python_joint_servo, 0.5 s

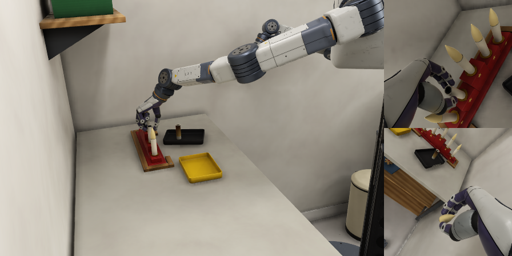R joints 1 49 8 113 68 -77 -23, 465 -356 219, 0 0 -100, 80 60 0, 11, tips 15 34 124, 24 60 124, 6 60 125, -10 43 56, -22 41 51. L joints 67 13 -79 36 49 -44 39, 777 166 122, 0 1 -100, -100 -5 0, 21, tips 15 -28 125, 24 -64 126, 6 -65 126, -10 -42 57, -22 -42 51. Torso joints 878. Base. Camera 201 1369 648, 30 -88 -38, -95 -30 -5
right.servo_j([0.013, 0.860, 0.140, 1.972, 1.185, -1.346, -0.395])
right.gripper.move(0.011)
right.move_thumb(0.015, 0.034, 0.124)
right.move_index(0.024, 0.060, 0.124)
right.move_middle(0.006, 0.060, 0.125)
right.move_ring(-0.010, 0.043, 0.056)
right.move_little(-0.022, 0.041, 0.051)
left.servo_j([1.177, 0.223, -1.387, 0.636, 0.858, -0.771, 0.683])
left.gripper.move(0.021)
left.move_thumb(0.015, -0.028, 0.125)
left.move_index(0.024, -0.064, 0.126)
left.move_middle(0.006, -0.065, 0.126)
left.move_ring(-0.010, -0.042, 0.057)
left.move_little(-0.022, -0.042, 0.051)
torso.move(0.878)
base.move(0.000, 0.000, 0.000)

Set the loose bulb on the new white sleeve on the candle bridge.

right.servo_j([0.015, 0.860, 0.139, 1.971, 1.185, -1.347, -0.395])
right.gripper.move(0.000)
right.move_thumb(0.016, 0.044, 0.121)
right.move_index(0.023, 0.055, 0.123)
right.move_middle(0.006, 0.055, 0.123)
right.move_little(-0.021, 0.041, 0.052)
left.servo_j([1.265, 0.306, -1.405, 0.812, 0.888, -0.899, 0.730])
left.gripper.move(0.032)
left.move_thumb(0.015, -0.023, 0.124)
left.move_index(0.023, -0.071, 0.125)
left.move_middle(0.006, -0.072, 0.125)
left.move_ring(-0.010, -0.040, 0.065)
left.move_little(-0.021, -0.040, 0.058)
